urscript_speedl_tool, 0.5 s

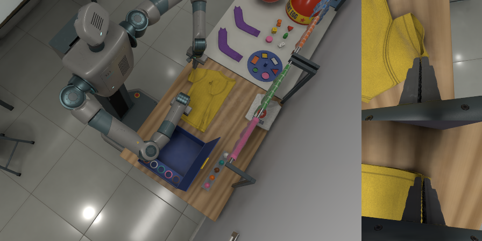R 10 1558 536, -6 100 4, -83 -8 55, 3. L 112 1517 851, -4 100 2, -84 -4 55, 2. Base. Camera 1586, 1 95 30, 100 -1 0

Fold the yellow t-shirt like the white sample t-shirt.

speedl(in_tool([0.002, -0.022, -0.023, -0.21, 0.00, 0.00]), a=5) # right
rq_move(248) # right
speedl(in_tool([0.000, -0.073, -0.083, -0.16, 0.01, 0.00]), a=5) # left
rq_move(244) # left
set_base([0.000, 0.000, 0.000])
